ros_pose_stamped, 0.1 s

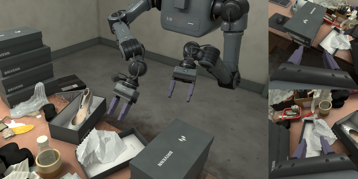R 657 95 180, 63 3 -78, 5 -100 0, 47. L 437 244 233, 67 23 -71, 33 -94 0, 67. Base. Camera 1142 624 729, -64 -57 -51, -68 74 2
right_pose: {position: {x: 0.6572, y: 0.0952, z: 0.1803}, orientation: {x: -0.942, y: -0.024, z: -0.334, w: 0.008}}
right_gripper: {position: 0.0470}
left_pose: {position: {x: 0.4366, y: 0.2443, z: 0.2326}, orientation: {x: -0.911, y: -0.155, z: -0.377, w: 0.063}}
left_gripper: {position: 0.0670}
base: {forward: 0.0000, left: 0.0000, turn_left: 0.000}

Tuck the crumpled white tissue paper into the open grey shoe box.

right_pose: {position: {x: 0.6571, y: 0.0953, z: 0.1607}, orientation: {x: -0.942, y: -0.024, z: -0.334, w: 0.008}}
left_pose: {position: {x: 0.4366, y: 0.2443, z: 0.2126}, orientation: {x: -0.911, y: -0.155, z: -0.377, w: 0.063}}
base: {forward: 0.0000, left: 0.0001, turn_left: 0.000}
